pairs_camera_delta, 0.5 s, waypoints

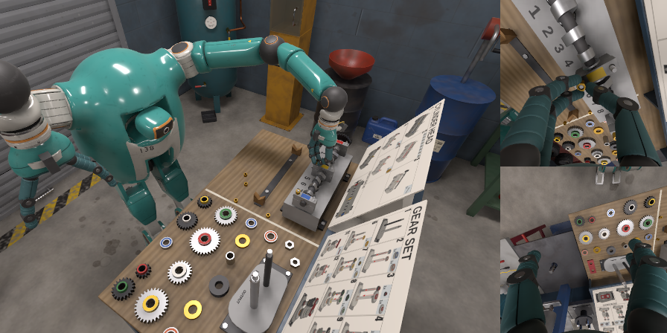R -341 60 543, 0 72 70, 69 -51 52, 126, tips 0 -75 146, 12 74 147, -12 74 147. L 232 -21 961, -2 72 69, 43 63 -64, 2, tips 0 11 145, 12 -11 147, -12 -6 145. Base. Camera 1629, 1 -72 -70

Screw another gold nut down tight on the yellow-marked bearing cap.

R: position x=+1 y=+0 z=+1 rotation rx=-0.1 ry=-0.2 rz=+0.1 | L: position x=+0 y=-1 z=+1 rotation rx=-1.3 ry=+48.8 rz=+47.1 grip=-2 thumb thumb_x=+0 thumb_y=-8 thumb_z=-3 index index_x=+0 index_y=+8 index_z=-3 middle middle_x=+0 middle_y=+4 middle_z=-2 | base forward=+0 left=+0 turn_left=+0.0
